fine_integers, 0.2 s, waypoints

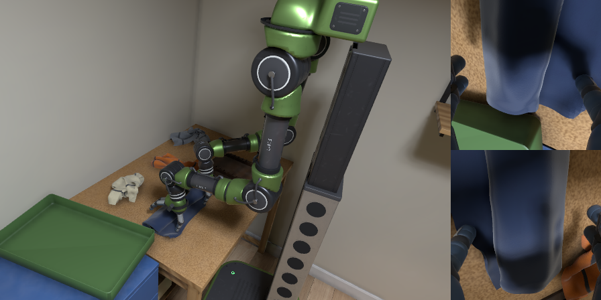R 382 -12 44, 39 -5 -92, 91 -13 39, 117, tips 0 -64 147, 12 70 147, -12 70 147. L 409 184 44, 39 -5 -92, -91 13 -39, 116, tips 0 64 148, 12 -69 147, -12 -70 146. Base. Camera -37 956 939, 25 -81 -52, -92 -37 13
38189,-1233,4395,21273,18418,3777,11705,0,-6392,14723,1151,7020,14674,-1152,7025,14669,40892,18425,4399,-18614,21492,-4341,11599,0,6353,14762,1152,-6938,14650,-1151,-6972,14649,0,0,0

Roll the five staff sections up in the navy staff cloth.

35723,-1369,3954,21190,18419,3772,12610,0,-7792,14323,1151,6986,14667,-1152,6958,14668,38556,18346,4152,-18632,21473,-4387,12562,0,7553,14361,1151,-6976,14638,-1152,-7011,14637,-1,1,0
